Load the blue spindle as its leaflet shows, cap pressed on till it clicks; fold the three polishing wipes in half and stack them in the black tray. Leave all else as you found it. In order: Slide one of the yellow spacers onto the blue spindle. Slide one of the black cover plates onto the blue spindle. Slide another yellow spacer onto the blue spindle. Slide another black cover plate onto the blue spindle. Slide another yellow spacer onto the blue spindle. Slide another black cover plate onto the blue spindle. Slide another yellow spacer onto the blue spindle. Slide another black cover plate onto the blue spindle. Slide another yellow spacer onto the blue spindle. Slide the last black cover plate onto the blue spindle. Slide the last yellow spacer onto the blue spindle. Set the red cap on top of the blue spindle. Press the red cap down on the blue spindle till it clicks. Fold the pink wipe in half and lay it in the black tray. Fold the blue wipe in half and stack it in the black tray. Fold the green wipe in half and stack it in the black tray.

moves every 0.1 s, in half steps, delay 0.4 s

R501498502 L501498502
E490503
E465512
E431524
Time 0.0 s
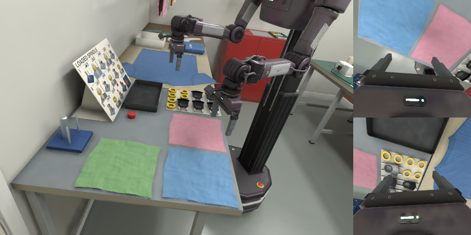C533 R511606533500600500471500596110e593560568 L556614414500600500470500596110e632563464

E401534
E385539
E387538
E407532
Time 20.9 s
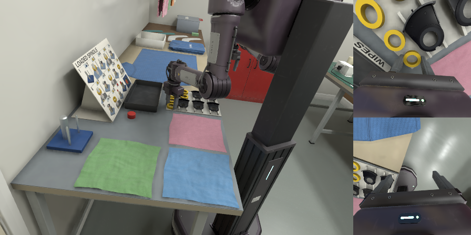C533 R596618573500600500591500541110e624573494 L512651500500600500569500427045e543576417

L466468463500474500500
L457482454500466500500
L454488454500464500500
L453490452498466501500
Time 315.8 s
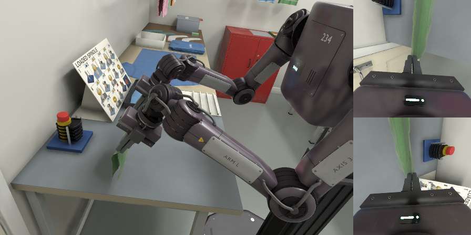C533 R475611420447585503415447504002e581594451 L472611365447585503585553495002e574594323

B500458501
B500454501
B500449500
B500444500
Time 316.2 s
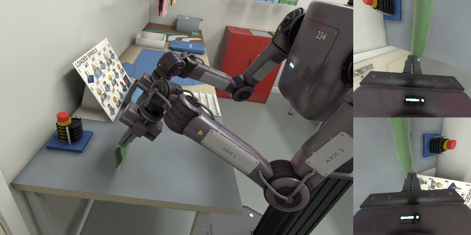C533 R476611428447585503415447504002e582594460 L473611373447585503585553495002e575594332

B500440501
B499438501
B499436500
B500435500
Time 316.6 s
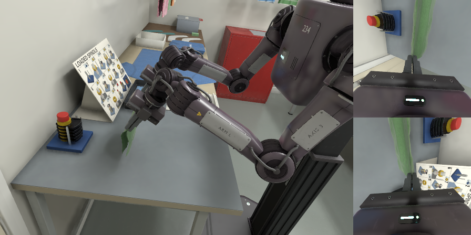C533 R477611449447585503415447504002e583594480 L474611394447585503585553495002e576594352

B500434501
B500435501
B500436500
B500439500
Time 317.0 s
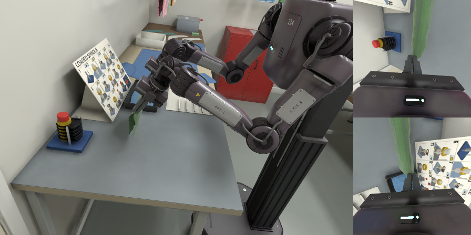C533 R478611476447585503415447504002e585594507 L476611421447585503585553496002e578594380

B500442500
B500446501
R502498498 B500450501
B500455500
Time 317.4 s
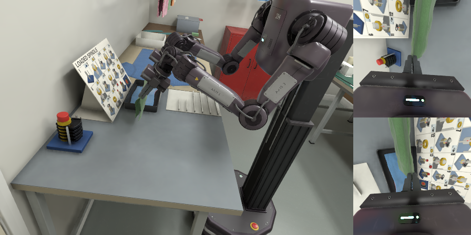C533 R480611505447585502415447504002e586594536 L477611450447585503585553496002e580594409

B500461500
B500467500
B500473500
B500480500
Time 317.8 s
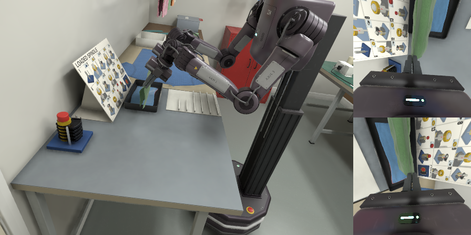C533 R481611530447585502415447504002e587594561 L478611475447585503585553496002e581594433

B500488501
hold
hold
hold
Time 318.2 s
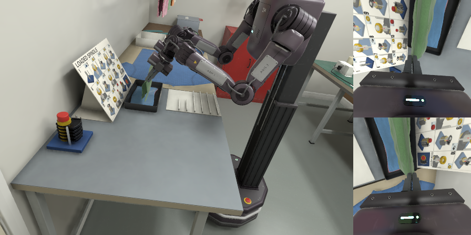C533 R482611545447585502415447504002e588594576 L479611490447585503585553496002e582594449

hold
hold
hold
hold
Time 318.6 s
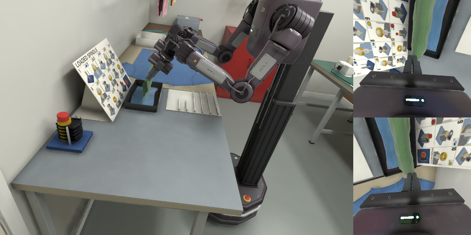C533 R482611548447585502415447504002e588593579 L479611493447585503585553496002e582594451

hold
R488498499 L488498499
R470500501500498500500 L470498501500498500500
R450500504 L452500504
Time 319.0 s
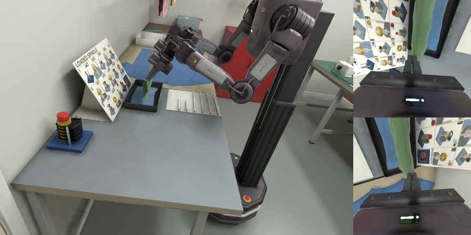C533 R482611547447585502415447504002e588594579 L479611493447585503585553496002e582594451

R438500505 L438500505
R432498505 L430500505
R430498505 L428500503
R430500505 L430500503
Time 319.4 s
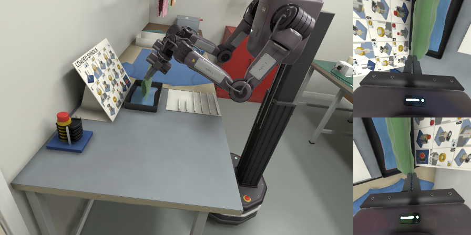C533 R479611548448585502415448503002e585592579 L476611493447585503585553497002e579592452

R434504505 L436504505
R452516504 L452516504
R474528503 L472528501
R492532500 L490532500
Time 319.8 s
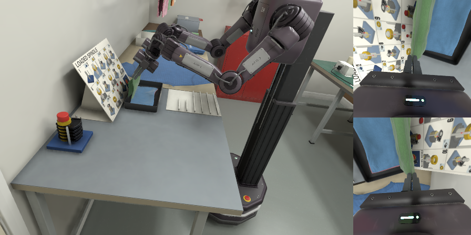C533 R463612549448585502415448503002e573585578 L460612494448585502585552497002e567585454

R502530500 L504530500
R516526499 L518526499
R528520499 L528520499
R534512498 L534512498
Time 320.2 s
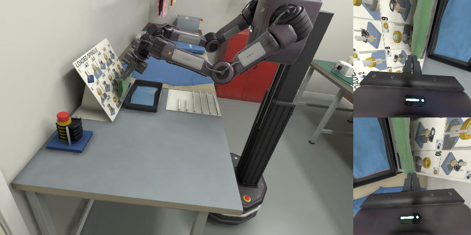C533 R452616550448585502415448503002e565578577 L449616495448585502585552497002e559577456

R536510500 L536510498
R536510498 L536510498
R534512498 L534512498
R534514498 L532514496
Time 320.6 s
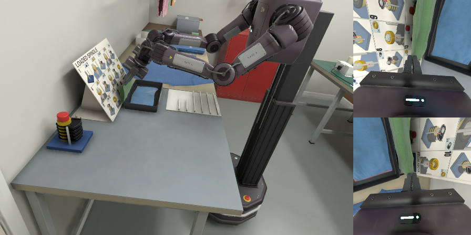C533 R454622549447585502415447503002e568580579 L451622495447585502585553497002e561580454

R534514498 L532516496
R532516498500502500500 L532518498
R530518501 L532518498
R530520501 L530518499
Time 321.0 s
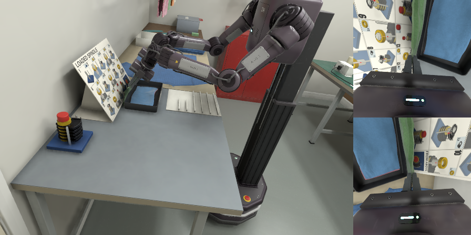C533 R461625549447585502415447503002e574585581 L459625494447585502585553497002e567584451

R528522499 L528522499
R528524499 L528522499
R526522501500500502500 L528522499500502502500
R526524499 L526524499
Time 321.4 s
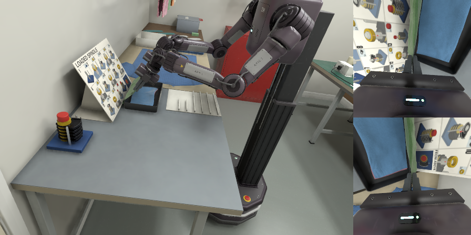C533 R468629549448585502415447504002e579588584 L465629494447585502585553497002e572588448

R526522499500500502500 L524524499500500502500
R526524499 L524524497
R524522499500500502500 L524522499
R524520501 L524520499
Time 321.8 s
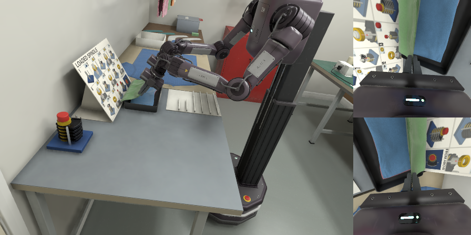C533 R474634549447585502415447504002e584590587 L471634494447585503585553496002e577590444

R522516501 L524518499
R522516499 L524516499
R524516499 L524514499
R522514499 L522514499
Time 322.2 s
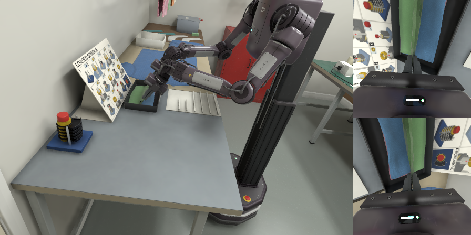C533 R479640548446584502416446504002e588591590 L476639494446584503584554496002e580591441

R520512499 L520512499
R514508499 L514508499
hold
hold
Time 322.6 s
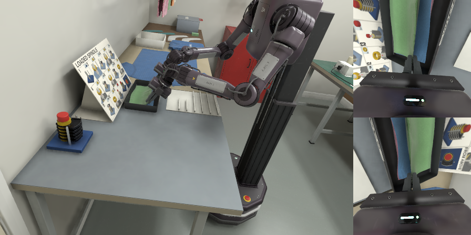C533 R484644548446584502416446504002e592592592 L481644494446584503584554496002e584592438

hold
hold
L502498498
L502498498500500502500
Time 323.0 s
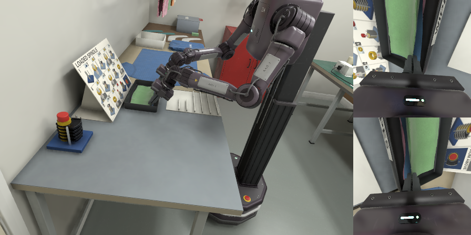C533 R487646548446584502416446504002e594592593 L484646493446584503584554496002e585592437

L502498498
hold
hold
R502498502500500500511 L502498498500500500511
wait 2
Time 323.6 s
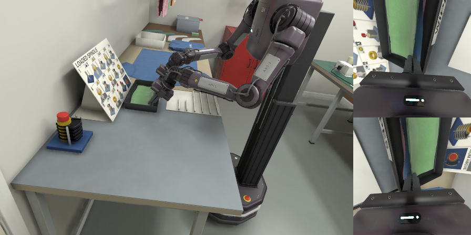C533 R487646548446584502416446504002e593592593 L484646493446584503584554496002e585592437

hold
hold
hold
hold
hold
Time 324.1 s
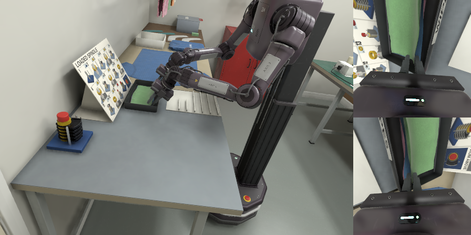C533 R487646548446584502416446504011e594592593 L484646493446584503584554496013e585592436

R506488500 L506488500
R512476499 L512476499
R516472499 L516472499
R516474499 L518474501
R516472499 L516474499
R514470499 L514470499
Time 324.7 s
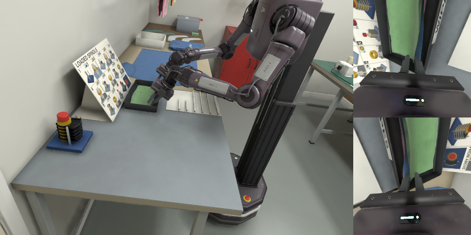C533 R487644548446584502416446504013e594593594 L484644493446584503584554496013e586592436

R516464499500500498500 L516462499500500496500
R518454497500500494500 L518454499500500492500
R524444497500500490500 L524446501500500490500
R532440498499500488540 L532440498499500488540
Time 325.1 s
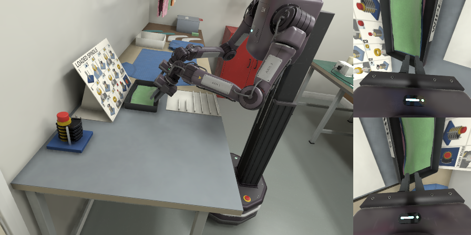C533 R490638548446584502416446504013e596593594 L488638493446584503584554496013e588593435

R542444500499500488540 L540444496500500490540
R546454500502500492540 L544454496498500492540
R538464498502500494540 L538464498498500494540
R528474499500502496540 L528474499500500496540
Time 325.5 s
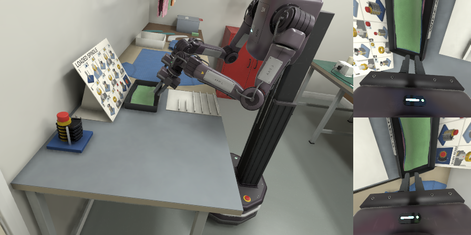C533 R495627548451587502413451504013e599596589 L492627493451587503587549496013e591596441

R514486499500502498540 L514486499500500498540
R504496498500500498540 L504494500500500500540
R500500500500500500540 L500500500500500500540
R502500500500500500540 L502500500500500500540
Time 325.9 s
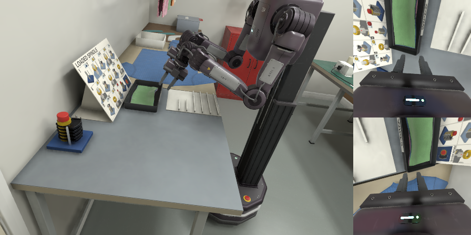C533 R503618547456590502410456504031e604599577 L501618492456590502590544495044e598599452

R504498500500500500540 L504498500500500500540
R504498500500500500532 L504498500500500500531
hold
hold
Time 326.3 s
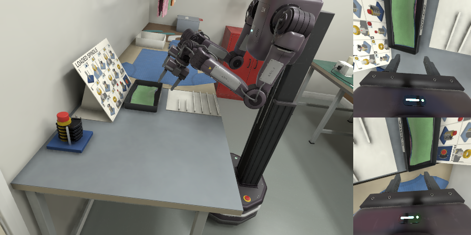C533 R504617547457590502410457504071e605600575 L501617492456590503590544496071e599599454

hold
hold
hold
R502498498
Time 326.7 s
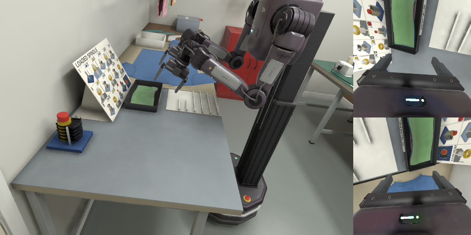C533 R504617547457590502410457504110e605600575 L501617492456590503590544496110e599599454

hold
hold
R502498500
hold
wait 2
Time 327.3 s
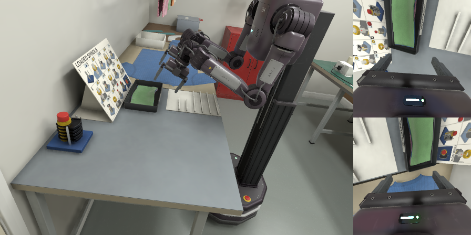C533 R504617547457590502410457504110e605600575 L501617492456590503590544496110e599599454

hold
hold
hold
hold
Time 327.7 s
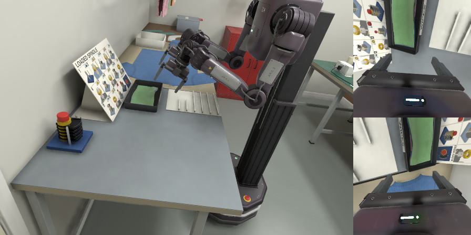C533 R504617547457590502410457504110e605600575 L501617492456590503590544496110e599599454

hold
hold
hold
hold
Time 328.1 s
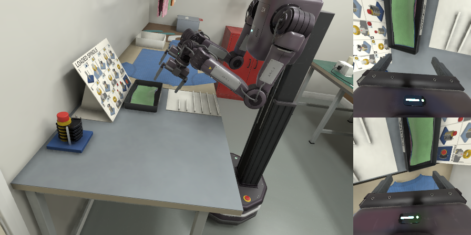C533 R504617547457590502410457504110e605600575 L501617492456590503590544496110e599599454

done
